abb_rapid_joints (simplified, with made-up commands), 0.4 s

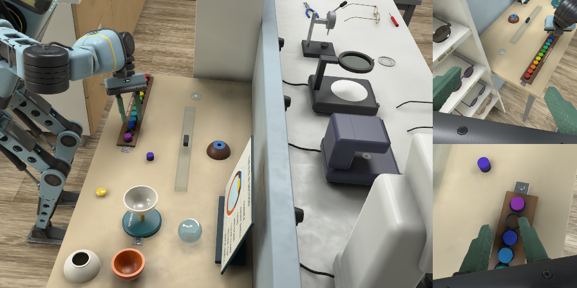R joints 138 51 -118 128 -108 99 143, 442 -324 918, 20 -51 -84, -93 -38 0, 36. L joints 106 46 -26 131 -85 88 7, 412 140 1201, 46 -67 -58, -89 -38 -27, 110. Torso joints 386. Base. Camera 636 -1373 1781, 4 74 -67, 100 1 7
T_ROB_R: MoveAbsJ [138.3,51.0,-117.8,128.3,-107.5,99.4,143.2], v10, fine, tool0;
T_ROB_R: g_MoveTo 35.5;
T_ROB_L: MoveAbsJ [106.1,46.3,-26.0,130.6,-85.0,88.4,7.3], v10, fine, tool0;
T_ROB_L: g_MoveTo 110.0;
Set_torso [385.8];
Set_base [0.0,0.0,0.0];

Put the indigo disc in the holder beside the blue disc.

T_ROB_R: MoveAbsJ [144.5,63.8,-121.4,121.9,-112.9,89.7,114.8], v300, fine, tool0;
T_ROB_L: MoveAbsJ [106.8,46.1,-25.9,130.3,-84.7,88.8,7.4], v10, fine, tool0;
Set_torso [382.7];
